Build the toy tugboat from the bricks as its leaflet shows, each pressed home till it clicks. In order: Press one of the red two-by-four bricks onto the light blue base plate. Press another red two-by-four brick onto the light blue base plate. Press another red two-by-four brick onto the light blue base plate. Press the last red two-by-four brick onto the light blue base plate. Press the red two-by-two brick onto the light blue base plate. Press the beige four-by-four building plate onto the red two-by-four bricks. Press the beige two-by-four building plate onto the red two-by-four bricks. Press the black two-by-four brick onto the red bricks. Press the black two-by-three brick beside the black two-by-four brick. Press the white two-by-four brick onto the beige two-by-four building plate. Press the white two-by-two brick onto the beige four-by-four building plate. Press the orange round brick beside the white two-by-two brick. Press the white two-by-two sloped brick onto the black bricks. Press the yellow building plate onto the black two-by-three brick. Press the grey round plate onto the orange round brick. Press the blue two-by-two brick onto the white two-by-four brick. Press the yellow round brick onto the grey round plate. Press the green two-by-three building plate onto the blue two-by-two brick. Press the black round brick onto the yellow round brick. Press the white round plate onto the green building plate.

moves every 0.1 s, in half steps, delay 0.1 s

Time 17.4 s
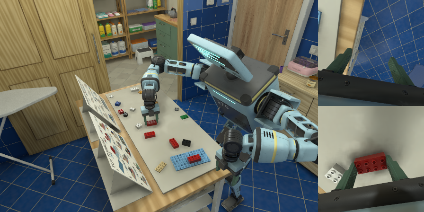C536 R476727519500600500597500523062e491659595 L564710401500600500553500415083e639650384

R508476490
R522464472
R539460451500498500500
R557462428
R572468411500498500500e491472414
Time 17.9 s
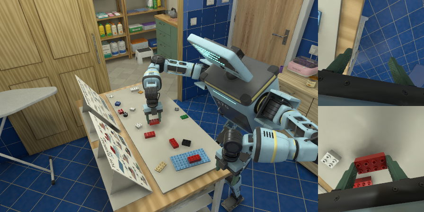C536 R483719512500600500597500524062e490656591 L564710401500600500553500415083e639650384

R577478404500496500500e495470406
R577484402
R577490402500498500500
R579494400
R579498400499498498500
